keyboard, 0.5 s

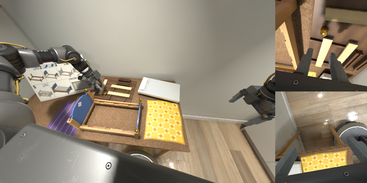R 486 395 206, 0 100 0, -8 0 -100, 110. L -276 523 480, 41 91 -9, 20 1 98, 36. Base. Camera 638, 0 77 64, 100 0 0

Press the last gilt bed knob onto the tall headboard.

L> f29
